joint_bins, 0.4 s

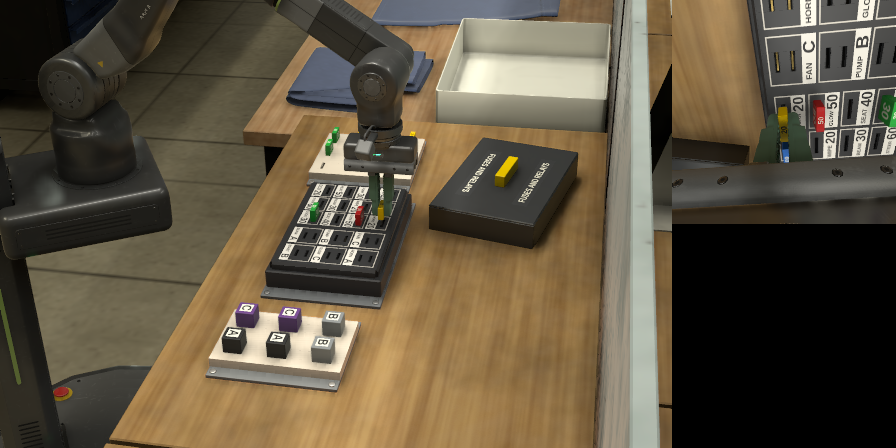R joints 39 49 72 0 59 -98, 469 -413 81, 0 0 -100, -86 52 0, 8. Torso joints 487. Base. Camera -73 -1904 963, 26 83 -50, 95 -32 -4

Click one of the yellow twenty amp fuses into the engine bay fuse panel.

128 132 129 128 124 130 0 128 128 128 128
